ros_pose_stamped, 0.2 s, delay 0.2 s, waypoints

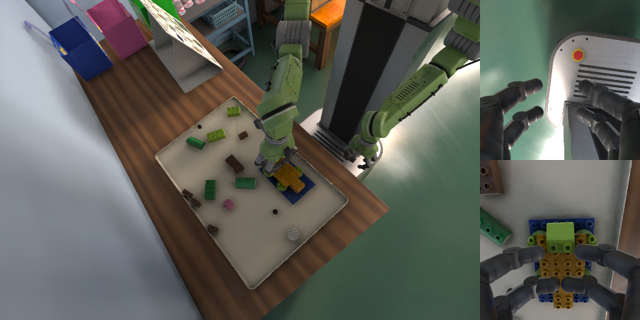R 439 81 821, 4 -1 -100, -100 1 -4, 28, tips 18 -22 131, 18 22 131, -18 8 127, -18 -8 127. L 125 192 559, 0 0 -100, 11 -99 0, 40, tips 18 28 146, 18 -28 146, -18 -28 146, -18 28 146. Base. Camera 640 332 1516, -15 -43 -89, -77 62 -17
right_pose: {position: {x: 0.4395, y: 0.0806, z: 0.8209}, orientation: {x: -0.705, y: 0.709, z: -0.017, w: 0.010}}
right_gripper: {position: 0.0283}
right_thumb: {thumb_x: 0.0179, thumb_y: -0.0223, thumb_z: 0.1310}
right_index: {index_x: 0.0184, index_y: 0.0220, index_z: 0.1305}
right_middle: {middle_x: -0.0184, middle_y: 0.0081, middle_z: 0.1273}
right_ring: {ring_x: -0.0184, ring_y: -0.0081, ring_z: 0.1273}
left_pose: {position: {x: 0.1246, y: 0.1924, z: 0.5593}, orientation: {x: 0.998, y: 0.055, z: -0.001, w: 0.001}}
left_gripper: {position: 0.0396}
left_thumb: {thumb_x: 0.0184, thumb_y: 0.0279, thumb_z: 0.1462}
left_index: {index_x: 0.0184, index_y: -0.0277, index_z: 0.1464}
left_middle: {middle_x: -0.0184, middle_y: -0.0277, middle_z: 0.1464}
left_ring: {ring_x: -0.0184, ring_y: 0.0277, ring_z: 0.1464}
base: {forward: 0.0000, left: 0.0000, turn_left: 0.000}

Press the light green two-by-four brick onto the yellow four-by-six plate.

right_pose: {position: {x: 0.4451, y: 0.0713, z: 0.8305}, orientation: {x: -0.708, y: 0.706, z: -0.016, w: 0.011}}
right_gripper: {position: 0.0302}
right_thumb: {thumb_x: 0.0179, thumb_y: -0.0215, thumb_z: 0.1308}
right_index: {index_x: 0.0184, index_y: 0.0250, index_z: 0.1305}
right_middle: {middle_x: -0.0184, middle_y: 0.0191, middle_z: 0.1293}
right_ring: {ring_x: -0.0184, ring_y: -0.0191, ring_z: 0.1293}
left_pose: {position: {x: 0.1244, y: 0.1920, z: 0.5594}, orientation: {x: 0.999, y: 0.054, z: -0.002, w: 0.001}}
left_gripper: {position: 0.0401}
left_thumb: {thumb_x: 0.0184, thumb_y: 0.0282, thumb_z: 0.1462}
left_index: {index_x: 0.0184, index_y: -0.0282, index_z: 0.1464}
left_middle: {middle_x: -0.0184, middle_y: -0.0282, middle_z: 0.1464}
left_ring: {ring_x: -0.0184, ring_y: 0.0282, ring_z: 0.1464}
base: {forward: -0.0002, left: -0.0003, turn_left: 0.000}
